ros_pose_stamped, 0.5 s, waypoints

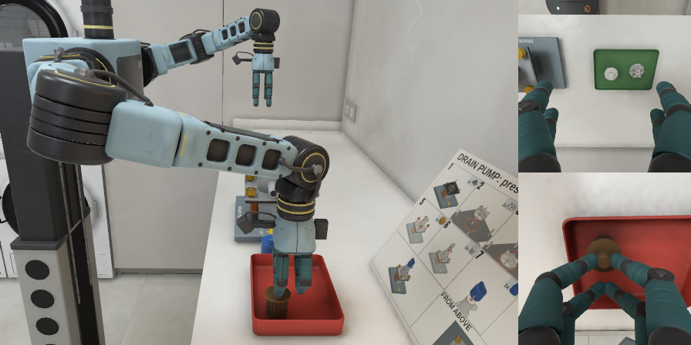R 460 -368 65, -1 0 -100, 0 100 0, 9, tips 19 -13 130, 19 12 131, -19 5 129, -19 -5 129. L 428 269 278, 0 0 -100, -1 100 0, 112, tips 19 66 131, 19 -66 131, -19 -66 131, -19 66 131. Base. Camera 377 -920 463, 4 94 -34, 100 -3 4
right_pose: {position: {x: 0.4601, y: -0.3680, z: 0.0653}, orientation: {x: 0.001, y: -1.000, z: 0.000, w: 0.004}}
right_gripper: {position: 0.0093}
right_thumb: {thumb_x: 0.0188, thumb_y: -0.0131, thumb_z: 0.1302}
right_index: {index_x: 0.0186, index_y: 0.0123, index_z: 0.1305}
right_middle: {middle_x: -0.0186, middle_y: 0.0051, middle_z: 0.1287}
right_ring: {ring_x: -0.0186, ring_y: -0.0055, ring_z: 0.1289}
left_pose: {position: {x: 0.4285, y: 0.2692, z: 0.2782}, orientation: {x: 0.003, y: -1.000, z: 0.000, w: 0.000}}
left_gripper: {position: 0.1117}
left_thumb: {thumb_x: 0.0186, thumb_y: 0.0661, thumb_z: 0.1311}
left_index: {index_x: 0.0186, index_y: -0.0661, index_z: 0.1310}
left_middle: {middle_x: -0.0186, middle_y: -0.0661, middle_z: 0.1310}
left_ring: {ring_x: -0.0186, ring_y: 0.0661, ring_z: 0.1310}
base: {forward: 0.0000, left: 0.0000, turn_left: 0.000}

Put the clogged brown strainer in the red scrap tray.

right_pose: {position: {x: 0.4592, y: -0.3675, z: 0.0617}, orientation: {x: 0.001, y: -1.000, z: 0.000, w: 0.003}}
right_gripper: {position: 0.0000}
right_thumb: {thumb_x: 0.0188, thumb_y: 0.0014, thumb_z: 0.1242}
right_index: {index_x: 0.0186, index_y: -0.0107, index_z: 0.1194}
right_middle: {middle_x: -0.0186, middle_y: -0.0116, middle_z: 0.1193}
right_ring: {ring_x: -0.0186, ring_y: 0.0121, ring_z: 0.1194}
left_pose: {position: {x: 0.4279, y: 0.2693, z: 0.2783}, orientation: {x: 0.003, y: -1.000, z: 0.001, w: 0.001}}
left_thumb: {thumb_x: 0.0186, thumb_y: 0.0661, thumb_z: 0.1310}
left_index: {index_x: 0.0186, index_y: -0.0662, index_z: 0.1310}
left_ring: {ring_x: -0.0186, ring_y: 0.0662, ring_z: 0.1310}
base: {forward: -0.0001, left: -0.0001, turn_left: 0.000}
